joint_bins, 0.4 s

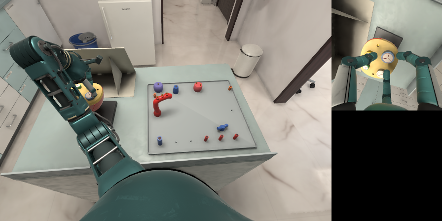R joints -37 53 93 -34 -109 -153, 547 263 1056, 10 -1 -100, -97 21 -9, 52, tips 0 -34 152, 30 17 152, -30 17 152. Torso joints 622. Base. Head -5 54. Camera 103 -6 1506, 58 -5 -81, -9 -100 0

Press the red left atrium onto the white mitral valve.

146 164 109 134 117 114 99 128 128 128 128 128 128 128 128 128 128 128 128 128 128 128
